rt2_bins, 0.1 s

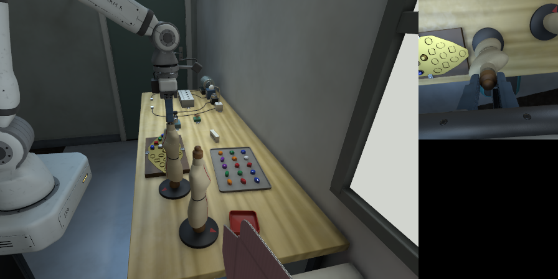R 462 116 282, 0 0 -100, 7 -100 0, 24. Base. Camera 490 -572 562, 12 88 -47, 99 -13 1

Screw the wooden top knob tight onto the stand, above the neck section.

0 128 128 128 128 128 128 222 128 128 128
